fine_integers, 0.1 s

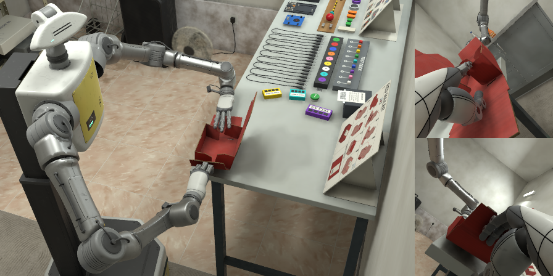R 498 -35 888, 13 69 -71, 13 70 70, 56, tips 13 15 134, 25 87 135, 6 87 135, -12 87 131. L 534 345 809, 10 -45 -89, 3 89 -45, 68, tips 26 -81 110, 34 -163 93, 6 -168 108, -24 -163 95. Base. Camera 741 -1289 2240, -13 73 -67, 99 13 -4
49799,-3487,88766,2533,28311,11624,5591,1267,1457,13402,2506,8660,13502,645,8675,13523,-1178,8714,13084,53386,34470,80875,62,29563,-7066,6840,2579,-8094,10951,3362,-16301,9313,630,-16806,10769,-2445,-16301,9527,0,0,0

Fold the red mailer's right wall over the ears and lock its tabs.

49792,-3272,88885,2514,28341,11579,5574,1251,1469,13401,2503,8668,13503,645,8736,13523,-1175,8711,13081,53256,34543,80451,160,29628,-6707,7059,2491,-7608,11371,3582,-15793,10124,629,-16823,10768,-2462,-16178,9853,1,-3,-3
